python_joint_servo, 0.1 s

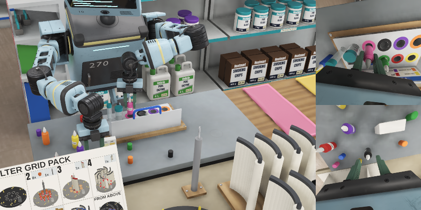R joints 119 21 -83 55 -94 95 -147, 662 -203 104, -1 0 -100, -1 100 0, 45. L joints 137 18 -104 120 94 -73 81, 388 21 93, 10 -3 -99, 34 94 0, 27. Torso joints 376. Base. Camera 1914 -425 1142, -78 30 -55, 34 94 2
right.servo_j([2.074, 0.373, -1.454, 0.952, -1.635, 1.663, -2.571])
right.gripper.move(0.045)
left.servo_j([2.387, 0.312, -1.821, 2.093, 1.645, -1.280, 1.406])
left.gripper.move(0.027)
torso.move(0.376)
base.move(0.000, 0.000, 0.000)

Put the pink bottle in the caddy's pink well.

right.servo_j([2.066, 0.372, -1.456, 0.947, -1.638, 1.654, -2.575])
left.servo_j([2.383, 0.311, -1.825, 2.093, 1.639, -1.278, 1.409])
left.gripper.move(0.022)
